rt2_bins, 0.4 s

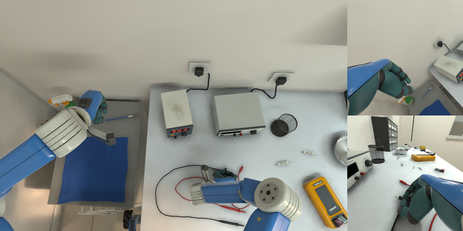R 483 -338 759, 57 -16 -81, -28 -96 0, 0, tips 18 35 106, 19 55 108, 7 44 67. L 605 89 1221, 0 0 -100, -100 1 0, 8, tips 15 -35 124, 21 -58 125, 4 -58 126. Base. Camera 377 -113 1893, 31 0 -95, -3 -100 -1

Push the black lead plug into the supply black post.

0 129 133 149 130 128 130 255 131 142 117 132 117 117 128 129 126 151 87 88 124 120 71 233 128 128 128 128 128 128 128 128 128 128 128 128
